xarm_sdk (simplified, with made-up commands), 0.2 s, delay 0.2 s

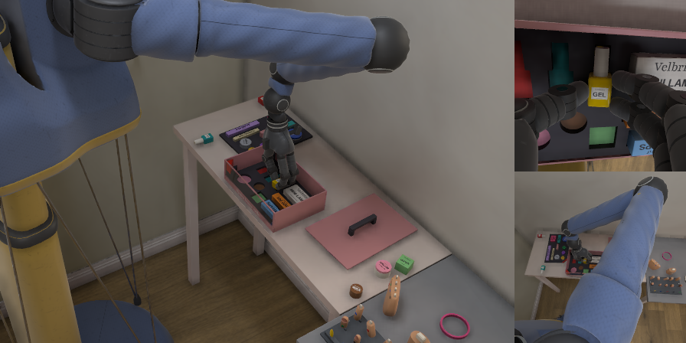R 583 -218 40, -2 -16 -99, -12 -98 16, 21, tips 0 -23 177, 15 21 178, -15 21 178. Camera -453 -1245 1325, 51 56 -65, 76 -65 4
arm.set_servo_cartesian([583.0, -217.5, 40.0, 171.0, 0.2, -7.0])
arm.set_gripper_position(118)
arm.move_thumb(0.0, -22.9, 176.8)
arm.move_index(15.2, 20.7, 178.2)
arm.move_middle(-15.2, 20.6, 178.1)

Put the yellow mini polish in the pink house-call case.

arm.set_servo_cartesian([583.0, -217.5, 40.2, 171.0, 0.2, -7.0])
arm.set_gripper_position(170)
arm.move_thumb(0.0, -26.9, 177.0)
arm.move_index(15.2, 24.6, 178.4)
arm.move_middle(-15.2, 24.7, 178.3)
